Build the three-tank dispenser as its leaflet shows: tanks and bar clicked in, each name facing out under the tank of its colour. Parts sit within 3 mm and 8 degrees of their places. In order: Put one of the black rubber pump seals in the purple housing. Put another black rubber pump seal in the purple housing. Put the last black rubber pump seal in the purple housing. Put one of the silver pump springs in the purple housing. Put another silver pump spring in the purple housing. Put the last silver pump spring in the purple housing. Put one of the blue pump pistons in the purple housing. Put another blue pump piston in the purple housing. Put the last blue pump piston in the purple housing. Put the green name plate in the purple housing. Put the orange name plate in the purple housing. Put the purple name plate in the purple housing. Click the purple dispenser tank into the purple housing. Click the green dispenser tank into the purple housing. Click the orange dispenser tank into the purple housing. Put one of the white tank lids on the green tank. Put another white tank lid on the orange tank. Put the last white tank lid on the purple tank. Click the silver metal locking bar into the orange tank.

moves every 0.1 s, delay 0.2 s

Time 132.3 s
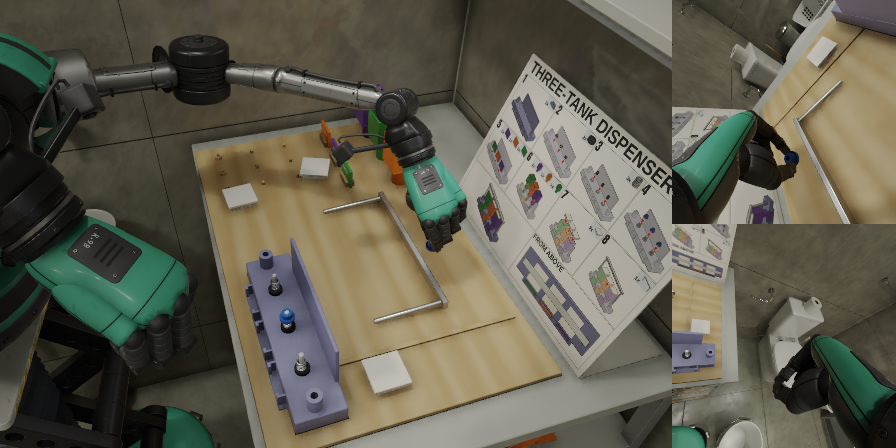C542 R463601325500600501595500469000t516537623i518548625m507544568r490541561l478540555e427588255 L537662416524597508470500595004t515468624i516442626m506456568r490459561l479460555e446614467

L463481462t502492498i501506498m500500498
L463481462500499500500i501507498r500499498l500500499
L463481462t501492498m500500497l500499498e499485503
L463481462r500499498e501484500
L463481462e503486496
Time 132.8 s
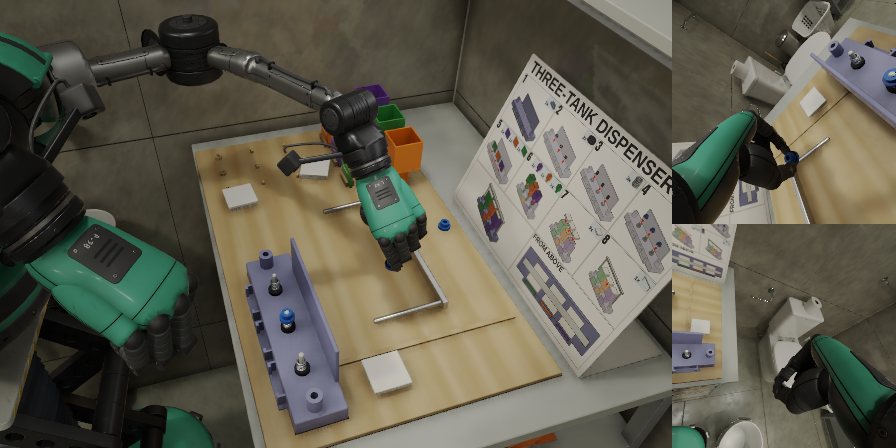C542 R463601325500600501595500469000t516537623i518549625m507544568r490541561l478540555e427588255 L519653397524597508469500595004t515467624i516441625m506456567r490458559l479460554e442609474

L463481462e504487494
L464482462e506487491
L464486462e508488488
L466493464499500500500e508492487
L469505468e508496486
